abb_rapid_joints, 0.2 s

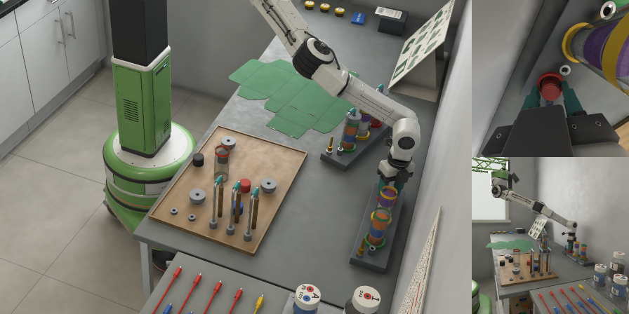R joints 43 72 -108 50 87 -65 58, 921 -263 863, 0 -1 -100, -73 -68 0, 45. Torso joints 548. Base. Camera 933 -1699 2121, -26 71 -65, 92 38 6
MoveAbsJ [43.4,72.3,-107.7,50.3,86.5,-65.5,57.7], vmax, fine, tool0;
g_MoveTo 45.1;
Set_torso [547.8];
Set_base [0.0,0.0,0.0];

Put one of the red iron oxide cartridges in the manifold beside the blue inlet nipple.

MoveAbsJ [43.4,72.4,-107.6,50.2,86.6,-65.5,57.6], vmax, fine, tool0;
g_MoveTo 52.4;
Set_base [0.0,0.2,0.0];
